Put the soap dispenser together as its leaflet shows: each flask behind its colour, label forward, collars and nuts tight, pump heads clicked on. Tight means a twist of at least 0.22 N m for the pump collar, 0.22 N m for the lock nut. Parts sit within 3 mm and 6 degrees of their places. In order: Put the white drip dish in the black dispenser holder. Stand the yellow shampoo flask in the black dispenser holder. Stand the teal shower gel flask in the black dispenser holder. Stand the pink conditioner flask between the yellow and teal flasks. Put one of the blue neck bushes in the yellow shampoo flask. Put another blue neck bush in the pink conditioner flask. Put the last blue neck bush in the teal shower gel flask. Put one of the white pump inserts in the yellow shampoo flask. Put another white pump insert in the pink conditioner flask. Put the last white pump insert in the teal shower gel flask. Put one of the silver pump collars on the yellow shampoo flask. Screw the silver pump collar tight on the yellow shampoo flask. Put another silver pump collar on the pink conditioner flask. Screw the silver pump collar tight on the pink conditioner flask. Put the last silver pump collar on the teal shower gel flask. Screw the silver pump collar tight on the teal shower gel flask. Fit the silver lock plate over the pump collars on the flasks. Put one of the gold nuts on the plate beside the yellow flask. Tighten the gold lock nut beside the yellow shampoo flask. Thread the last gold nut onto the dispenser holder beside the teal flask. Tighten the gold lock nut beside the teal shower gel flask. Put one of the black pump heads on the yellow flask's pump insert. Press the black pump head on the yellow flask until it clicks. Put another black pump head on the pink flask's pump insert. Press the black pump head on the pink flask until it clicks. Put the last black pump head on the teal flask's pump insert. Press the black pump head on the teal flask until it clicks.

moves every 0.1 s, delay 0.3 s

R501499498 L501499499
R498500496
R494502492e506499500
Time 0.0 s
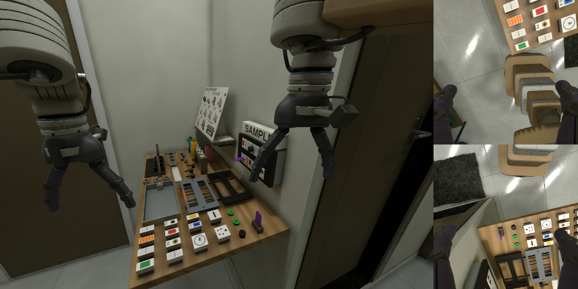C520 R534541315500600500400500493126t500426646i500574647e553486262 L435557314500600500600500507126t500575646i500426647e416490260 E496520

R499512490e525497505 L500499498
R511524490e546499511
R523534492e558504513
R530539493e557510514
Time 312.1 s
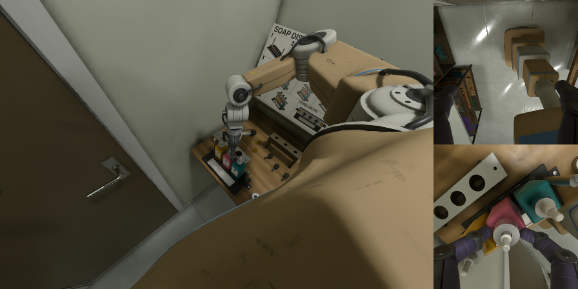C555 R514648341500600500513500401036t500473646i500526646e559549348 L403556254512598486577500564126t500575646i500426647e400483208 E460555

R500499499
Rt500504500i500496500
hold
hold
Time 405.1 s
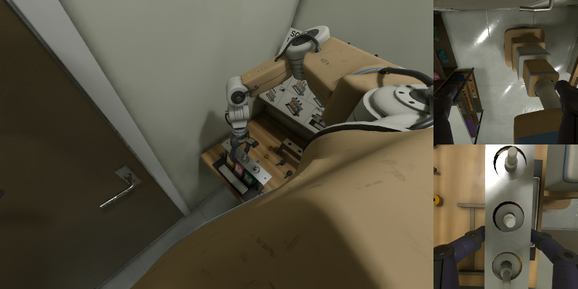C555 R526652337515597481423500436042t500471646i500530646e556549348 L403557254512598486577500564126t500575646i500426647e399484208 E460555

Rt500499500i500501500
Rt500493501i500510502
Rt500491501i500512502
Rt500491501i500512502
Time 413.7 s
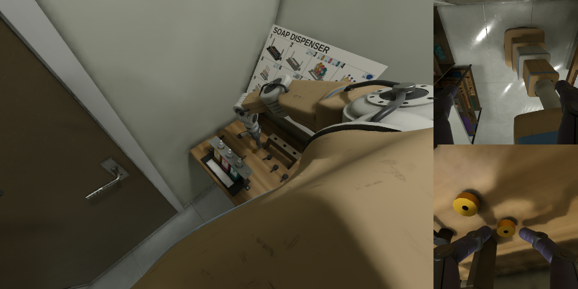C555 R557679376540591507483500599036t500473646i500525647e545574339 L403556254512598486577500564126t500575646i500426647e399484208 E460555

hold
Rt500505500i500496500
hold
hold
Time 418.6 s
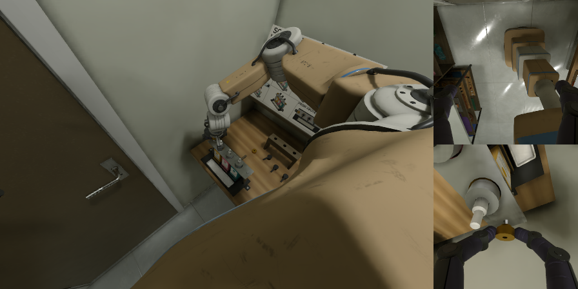C555 R495649361493591540401500483020t500481646i500518646e541549348 L403557254512598486577500564126t500575646i500426647e399484208 E460555

Rt500505498i500490497
Rt500506498i500488496
Rt500507497i500486495
Rt500504499i500493498
Rt500499500i500500501
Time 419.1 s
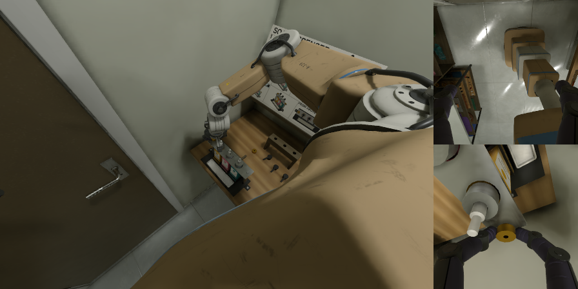C555 R495650362493591540402499483019t500482646i500518646e540550347 L403557254512598486577500564126t500575646i500426647e399484208 E460555

Rt500497500i500502500
Rt500497500i500503500
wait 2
R500498499498497500500
R501498500493492499500
R501497501490488497500t500499500i500501500
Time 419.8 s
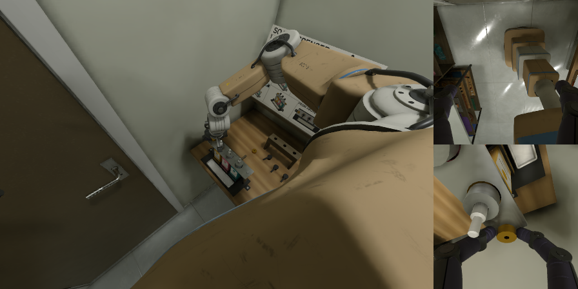C555 R496650361493591540401500483026t500479646i500521647e540550347 L403557254512598486577500564126t500575646i500426647e399484208 E460555

R501496501489486497500e504489502
R500496500490486497500
R500496500490486496500
R500497500490486495500
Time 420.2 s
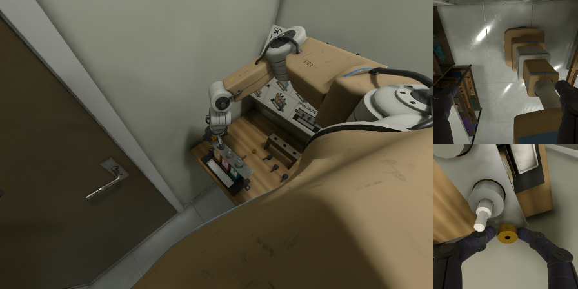C555 R496650362491595531404500473027t500479646i500522647e543548348 L403557254512598486577500564126t500575646i500426647e399484208 E460555

R500497500490486494500
R500497500490486494500
R500497500491487494500
R496497496493490495500
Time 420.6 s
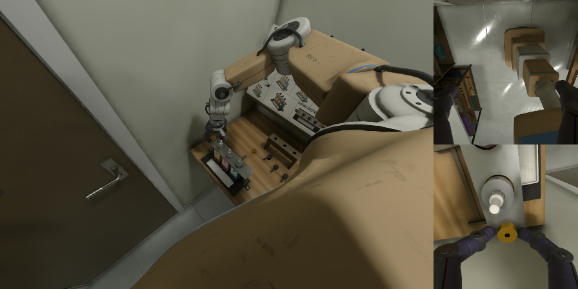C555 R496649362493599512413500450028t500478646i500522647e542544348 L403556254512598486577500564126t500575646i500426647e399484208 E460555

R490498488497495497500
R492498485
R499498486
R504499488t500508499
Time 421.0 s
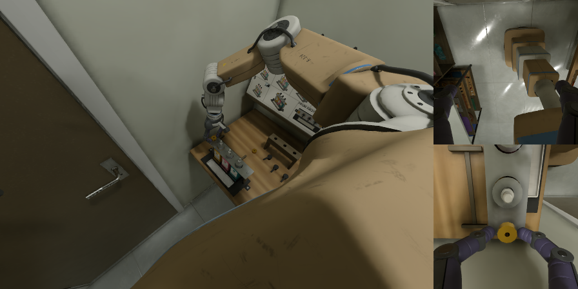C555 R495649361500600500423500436029t500477646i500523647e535544347 L403556254512598486577500564126t500575646i500426647e399484208 E460555

R507499487t500510499
R511498495t500509499
R516498510t500504499
R514499518t500499500
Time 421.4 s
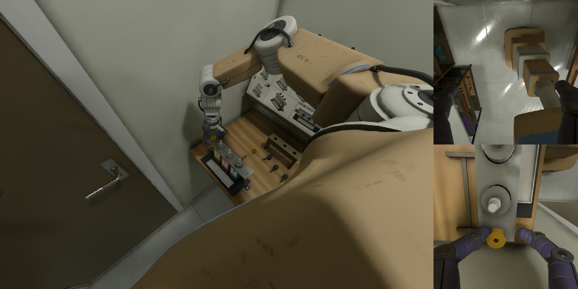C555 R495649356500600500423500436032t500474647i500523647e537544347 L403556254512598486577500564126t500575646i500426647e399484208 E460555

R507499517t500497500
R500499513
R496498513i500496499
R493498514i500492498
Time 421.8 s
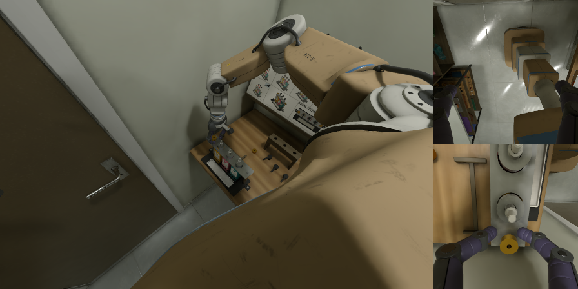C555 R500649361500600499423500436028t500480646i500524647e541544348 L403556254512598486577500564126t500575646i500426647e399484208 E460555

R493499512i500487497
R493500511i500483497
R494499511i500482496
R492499501i500485497
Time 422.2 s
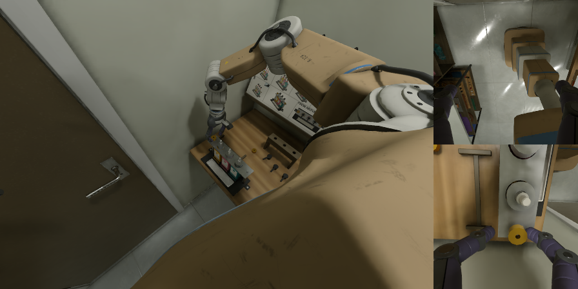C555 R498649366500600499424499436039t500478646i500533648e537545348 L403557254512598486577500564126t500575646i500426647e399484209 E460555

R486498485i500495499
R486498478i500504501
R493498480i500507502
R501499484
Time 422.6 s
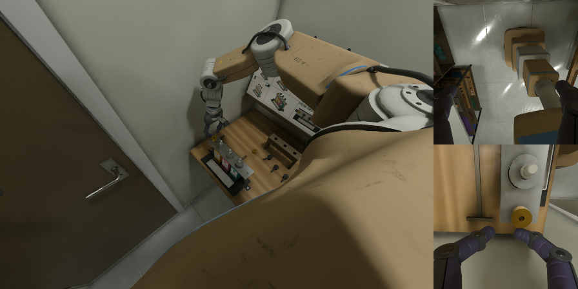C555 R495649368500600499423500436023t500478646i500517645e533545346 L403556254512598486577500564126t500575646i500426647e399484208 E460555

R505499485
R507499485t500506499
R508498485t500509498
R508498485t500511498
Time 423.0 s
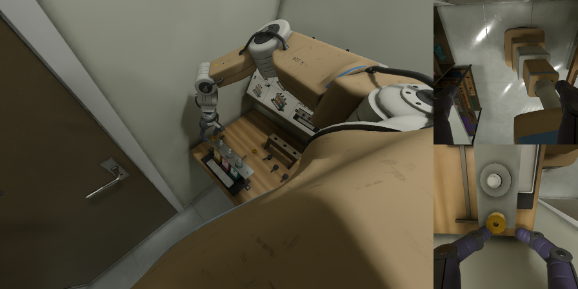C555 R492649361500600501423501436033t500471647i500521646e534545346 L403556254512598486577500564126t500575646i500426647e400484208 E460555

R508498486t500512497
R510499495t500511497
R515499512t500503499
R515499519t500497501
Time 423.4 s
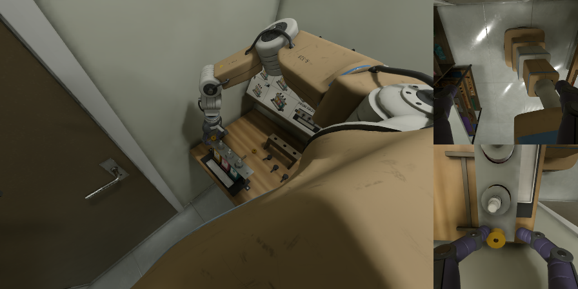C555 R495649356500600500423500436029t500476646i500521646e537545347 L403556254511598486577500564126t500575646i500426647e399484208 E460555

R508498518
R501498513t500496501
R495498513
R492499514i500492498
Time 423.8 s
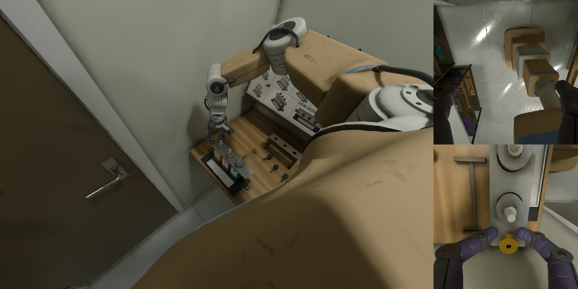C555 R500649360500600500423500436024t500481645i500522646e541545348 L403556254512598486577500564126t500575646i500426647e399484208 E460555

R492499513i500487497
R493499511i500483497
R494499510i500482496
R491498501i500485497
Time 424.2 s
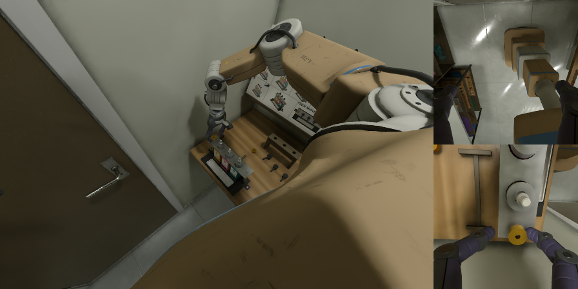C555 R498649365500600499424499436039t500478646i500533648e538545349 L403556254512598486577500564126t500575646i500426647e399484210 E460555

R486497486i500494498
R487498478i500503501
R494499480i500507502
R500498484
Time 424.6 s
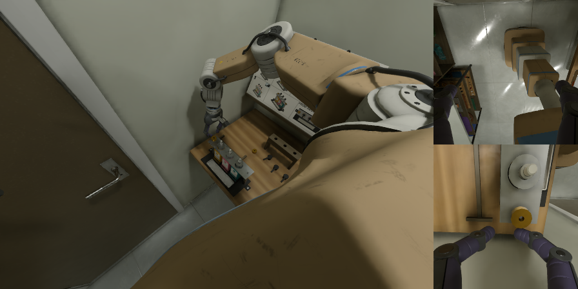C555 R495649368500600499423500436023t500478646i500517645e534546346 L403556254512598486577500564126t500575646i500426647e399484208 E460555

R505498485
R507499485t500506499
R508499485t500509498
R508498486t500512498
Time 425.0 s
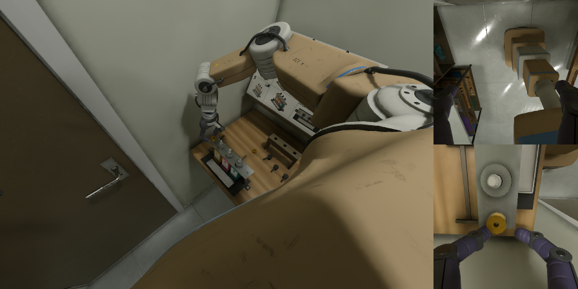C555 R492649361500600501423500436033t500471647i500521646e534546346 L403556254512598486577500564126t500575646i500426647e399484208 E460555

R508498486t500512497
R510498496t500511498
R515499511t500503499
R514499519t500497501
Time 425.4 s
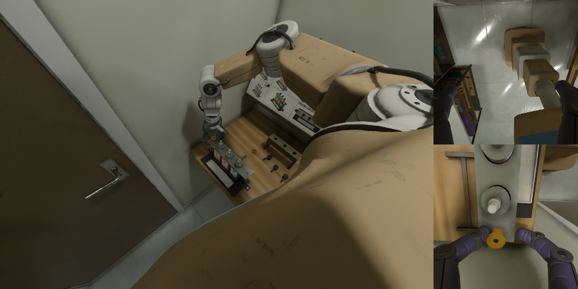C555 R495649356500600500423500436032t500473647i500522646e537546347 L403556254511598486577500564126t500575646i500426647e399484207 E460555

R507499517t500495501
R501498513
R496498513
R493499514i500492499
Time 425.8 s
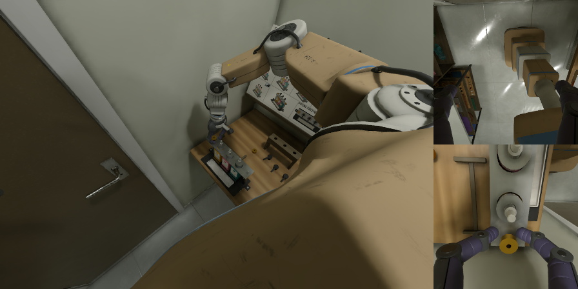C555 R500649361500600499423500436026t500481645i500523647e542546348 L403556254512598486577500564126t500575646i500426647e399484208 E460555

R492499513i500487498
R493499511i500483497
R494499510i500482496
R491499500i500486496
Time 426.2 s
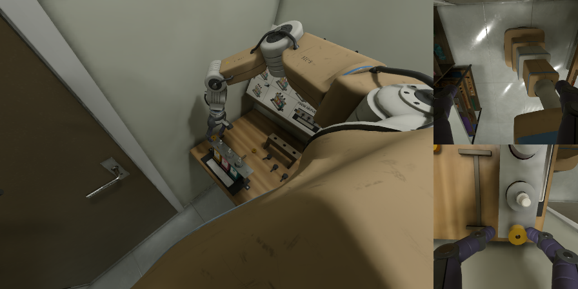C555 R498649365500600499424499436039t500478646i500534648e539546349 L403556254512598486577500564126t500575646i500426647e399484210 E460555

R486498485i500494498
R487498478i500503501e490498497
R494498480i500506502
R501498485i500506502
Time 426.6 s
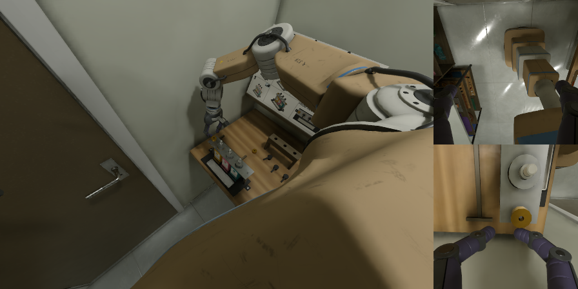C555 R493649367500600499423500436021t500478646i500516645e533547346 L403556254511598486577500564126t500575646i500426647e399484208 E460555

R505499485i500504501
R507499485t500506499
R507498485t500509498
R507498486t500511498
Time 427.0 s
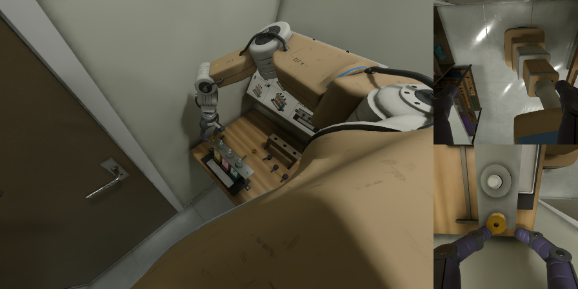C555 R491649361500600501423501436031t500472647i500520646e533546346 L403557254512598486577500564126t500575646i500426647e399484208 E460555

R507498486t500512497
R506498490t500511497
R504499496t500503499
Rt500497501
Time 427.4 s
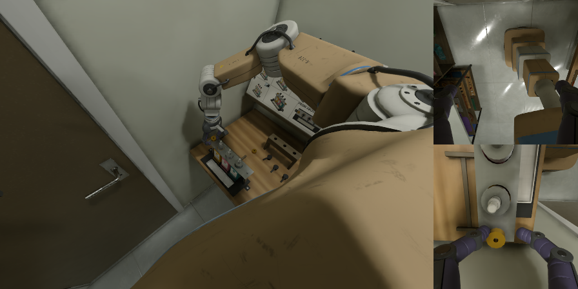C555 R495649356500600500423500436030t500475646i500522647e538546347 L403556254511598486577500564126t500575646i500426647e399484208 E460555

Rt500495502
hold
R505498504
R512498514
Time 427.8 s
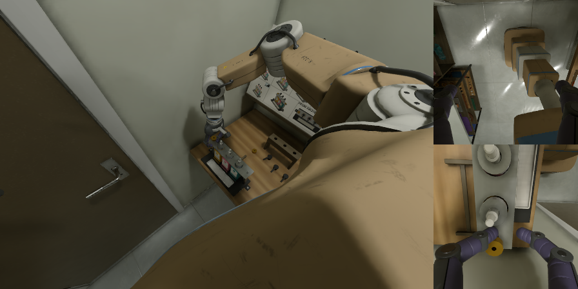C555 R496649355500600500423500436024t500481645i500522647e539546348 L403557254512598486577500564126t500575646i500426647e399484208 E460555

R513498519
R507499517
R500499513
R495498513
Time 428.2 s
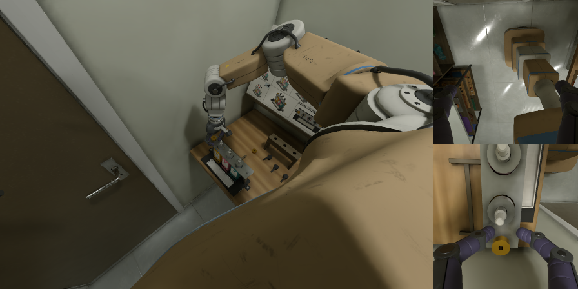C555 R499649359500600500423500436028t500478646i500522647e542546348 L403556254512598486577500564126t500575646i500426647e399484208 E460555

R492498514i500493499
R492499513i500488498
R493500511i500483497
R493499510i500482496
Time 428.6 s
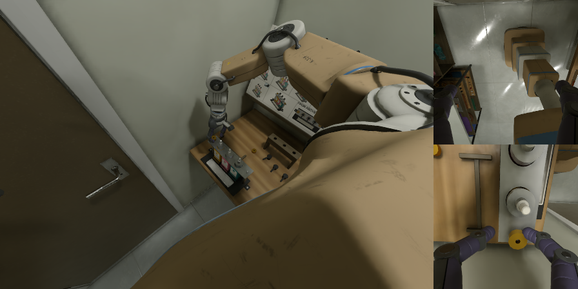C555 R499649365500600499424499435039t500478646i500533648e538546349 L403557254512598486577500564126t500575646i500426647e399484210 E460555

R491498500i500485496
R486498485i500494498
R487498478i500503501
R494499481i500506502
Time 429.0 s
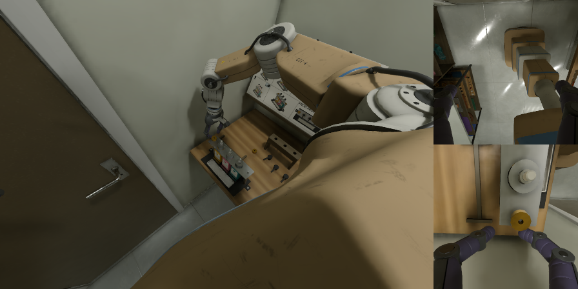C555 R495649368500600499423500436025t500478646i500519646e534547346 L403557254512598486577500564126t500575646i500426647e399484208 E460555

R500499484i500506502
R505499485t500502499
R507499485t500506498
R508498485t500509498i500501500e505496501
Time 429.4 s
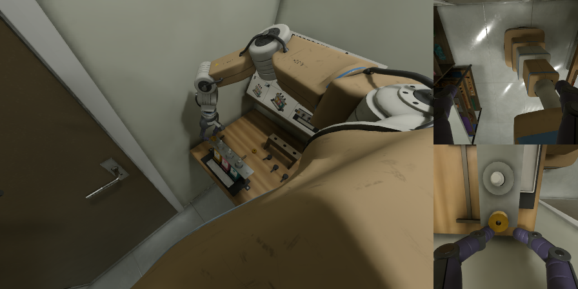C555 R491649362500600500423500436026t500475647i500518646e533547346 L403556254512598486577500564126t500575646i500426647e399484208 E460555

R508498485t500512497
R507498487t500512497
R510499496t500511497
R515499511t500503499
